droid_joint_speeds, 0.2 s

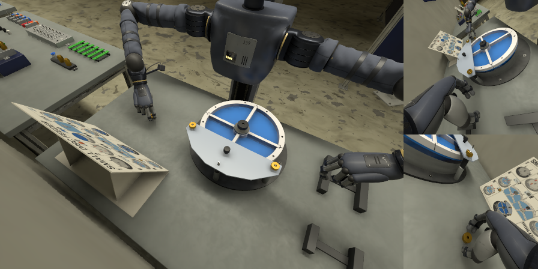R joints 90 80 -107 125 80 -40 1, 427 -258 26, -1 0 -100, 70 72 -1, 36, tips 15 21 124, 24 72 125, 6 72 125, -10 40 66, -22 39 60. L joints 96 84 -85 88 125 -88 -69, 439 450 172, 0 0 -100, -26 96 0, 36, tips 15 -21 124, 24 -72 126, 6 -72 126, -10 -40 66, -21 -39 59. Torso joints 602. Base. Camera 815 230 641, -52 -30 -80, -51 86 1

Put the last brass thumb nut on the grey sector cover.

[-0.08, -0.03, -0.03, -0.04, -0.08, 0.09, 0.02, 0.68, -0.001, 0.020, 0.000, 0.000, -0.015, 0.000, 0.004, -0.019, 0.000, 0.000, 0.000, 0.000, 0.000, 0.000, 0.000, 0.00, 0.00, 0.00, 0.00, 0.00, 0.00, 0.00, 0.62, 0.000, 0.000, 0.000, 0.000, 0.000, 0.000, 0.000, 0.000, 0.000, 0.000, 0.000, 0.000, 0.000, 0.000, 0.000, 0.000, 0.000, 0.000, 0.00]
